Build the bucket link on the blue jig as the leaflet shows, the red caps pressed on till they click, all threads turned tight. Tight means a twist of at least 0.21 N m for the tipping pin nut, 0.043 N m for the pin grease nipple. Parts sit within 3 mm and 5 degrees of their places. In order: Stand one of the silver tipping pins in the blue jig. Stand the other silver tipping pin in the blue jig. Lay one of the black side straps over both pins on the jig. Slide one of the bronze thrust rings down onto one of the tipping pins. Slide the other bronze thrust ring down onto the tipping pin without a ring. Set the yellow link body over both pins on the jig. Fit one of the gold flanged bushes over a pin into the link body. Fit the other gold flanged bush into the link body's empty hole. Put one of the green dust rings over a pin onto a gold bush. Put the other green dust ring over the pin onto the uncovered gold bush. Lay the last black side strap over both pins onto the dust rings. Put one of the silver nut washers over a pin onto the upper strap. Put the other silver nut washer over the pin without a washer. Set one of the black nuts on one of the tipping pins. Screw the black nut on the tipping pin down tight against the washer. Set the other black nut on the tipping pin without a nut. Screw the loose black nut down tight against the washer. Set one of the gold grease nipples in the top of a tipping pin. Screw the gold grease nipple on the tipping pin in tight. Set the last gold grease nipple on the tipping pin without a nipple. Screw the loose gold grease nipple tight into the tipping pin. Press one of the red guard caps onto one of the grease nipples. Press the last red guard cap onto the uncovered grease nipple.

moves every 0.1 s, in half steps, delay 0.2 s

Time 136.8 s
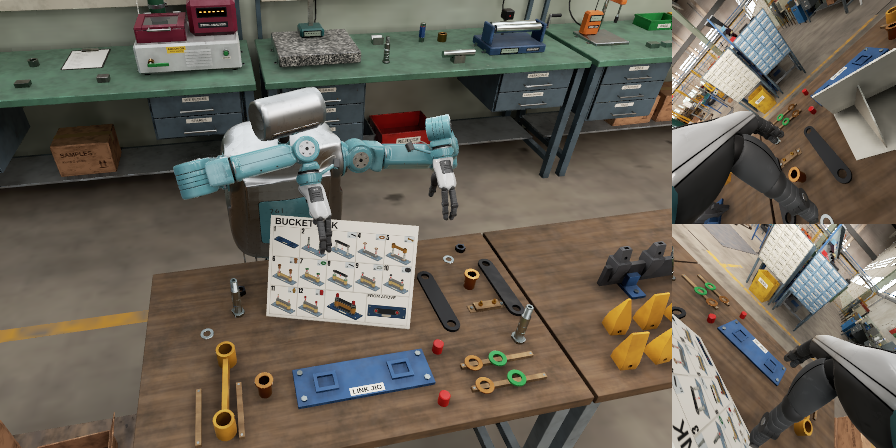C539 R494708497500600500526500404096t515488623i521606624m504606625e416671505 L580715541500600500474500597096t515512623i521394624m504394625e595716613

hold
R500494500 L500494500
R500482503e498486504 L500482503e500484503
R498464504e498472510 L498466504e497466508
R498450504499500499500e497460514 L498452504497500500500e497448514
R500450503e500460514 L499450501e497438517
R500454500e500462514 L500452500500500500500e497438517
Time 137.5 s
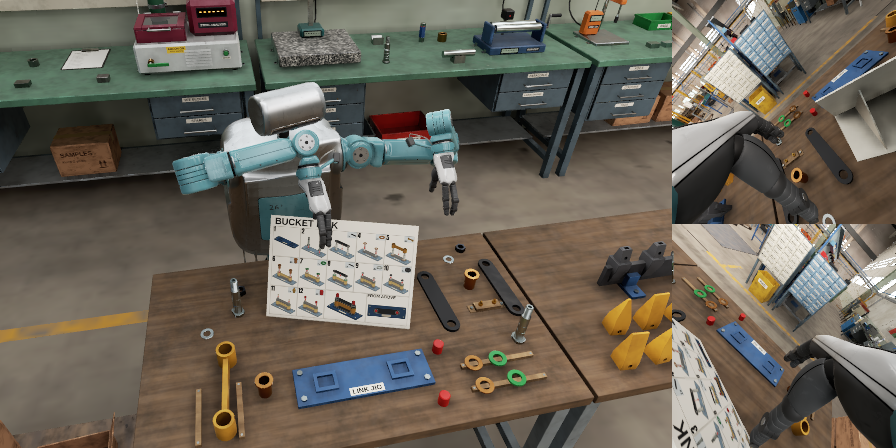C539 R494701498500600500526500404096t515488623i521606624m504606625e416666507 L580708542500600499474501597096t515512623i521394624m504394625e595709615

R500462500e500466511 L501462499e497448514
R500466500e498466510 L500464500e495452513
R501462499e500462511 L500460500e495446515
R500460500e498460513 L500460500e495442515
R499464499e498464510 L499466499e495446515
